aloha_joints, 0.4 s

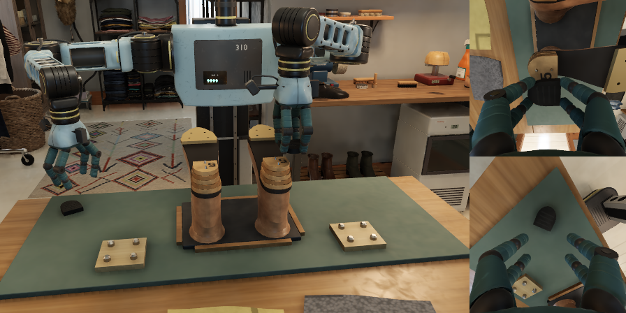R joints 87 86 -88 113 -91 89 64, 404 -398 987, 0 1 -100, -79 61 1, 56, tips 19 -36 131, 19 36 131, -19 36 131, -19 -36 131. L joints 99 13 -84 60 -86 102 -134, 563 68 1105, -1 0 -100, -100 4 1, 35, tips 18 25 131, 19 -26 131, -19 -32 131, -19 27 131. Torso joints 731. Base. Camera 1311 -145 1383, -92 12 -37, 13 99 0
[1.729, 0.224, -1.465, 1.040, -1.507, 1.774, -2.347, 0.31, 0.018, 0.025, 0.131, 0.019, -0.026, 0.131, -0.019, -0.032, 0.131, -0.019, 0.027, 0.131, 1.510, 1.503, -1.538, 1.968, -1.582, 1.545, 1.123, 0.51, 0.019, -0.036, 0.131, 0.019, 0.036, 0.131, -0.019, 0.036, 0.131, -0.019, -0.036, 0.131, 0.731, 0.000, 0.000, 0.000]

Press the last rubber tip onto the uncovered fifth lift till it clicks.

[1.720, 0.203, -1.470, 1.017, -1.516, 1.755, -2.366, 0.18, 0.018, 0.016, 0.129, 0.019, -0.013, 0.128, -0.019, -0.016, 0.128, -0.019, 0.012, 0.127, 1.425, 1.563, -1.576, 1.955, -1.629, 1.434, 1.476, 0.51, 0.019, -0.037, 0.131, 0.019, 0.037, 0.131, -0.019, 0.037, 0.131, -0.019, -0.036, 0.131, 0.731, 0.000, 0.000, 0.000]
